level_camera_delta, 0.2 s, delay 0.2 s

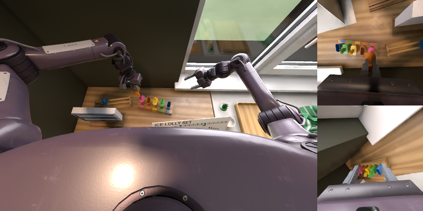R 200 625 431, -61 78 15, 62 59 -52, 65. L -137 593 368, 12 99 -4, -97 12 21, 7. Base. Head 0 66. Camera 847, 0 92 40, 100 0 0

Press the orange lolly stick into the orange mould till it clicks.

R501500500500500500500 L563553499503501511493 B500500500
